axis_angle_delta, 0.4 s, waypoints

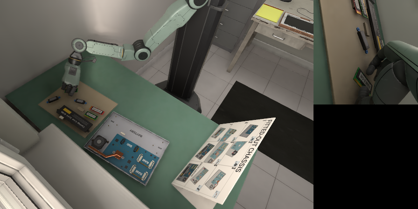R 663 -413 9, 28 -35 -89, 80 60 2, 17, tips 22 31 129, 23 82 131, 8 53 88, -13 48 78. Base. Camera 991 291 836, -52 -24 -82, -51 86 7

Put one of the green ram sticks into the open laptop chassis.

position: 0.0 0.0 2.5; gripper: 1.7; thumb: 0.0 0.0 0.0; index: 0.0 0.0 0.0; middle: 0.0 0.0 0.1; ring: 0.0 0.0 0.1
base: 0.0 0.0 0.0
